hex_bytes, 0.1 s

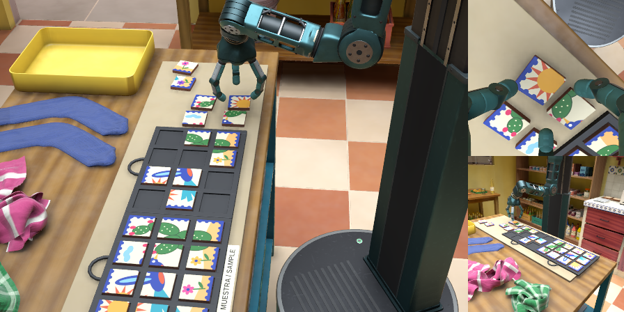R -18 815 1232, 0 100 -1, 7 -1 -100, 70, tips 0 -43 152, 37 22 152, -38 22 152. Base. Camera 879, -2 64 77, 100 3 0

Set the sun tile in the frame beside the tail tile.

81678482C7FC80C889860800800800800800800800800800800800800
